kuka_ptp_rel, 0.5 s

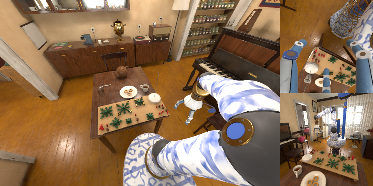R joints -8 -16 -55 128 -15 63 -129, 219 -239 273, 0 0 -100, 0 100 0, 113, tips 0 -64 152, 56 32 151, -56 32 151. Torso joints 514. Base. Head -18 47. Camera 16 126 778, 65 -21 -73, -31 -95 0

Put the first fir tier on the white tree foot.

GRIP(29.9)
SET_thumb({thumb_x 0.0, thumb_y 52.5, thumb_z -16.6})
SET_index({index_x -21.3, index_y -12.2, index_z -1.7})
SET_middle({middle_x 21.3, middle_y -12.2, middle_z -1.7})
